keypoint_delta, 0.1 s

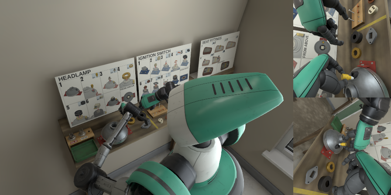R 30 772 821, -17 91 38, -93 -3 -35, 44, tips 15 7 124, 15 87 125, 6 44 74, -10 40 66, -22 39 60. L -95 788 758, -49 87 7, -23 -5 -97, 4, tips 14 -33 123, 16 -58 125, 6 -45 63, -10 -43 55, -22 -42 50. Base. Camera 901, 3 63 77, 100 -5 0

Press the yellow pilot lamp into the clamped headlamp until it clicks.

R500500500m500500500r500500499l500500500 L500511500501501504499500495t507480493i504520492m500501501r500500501l500500500
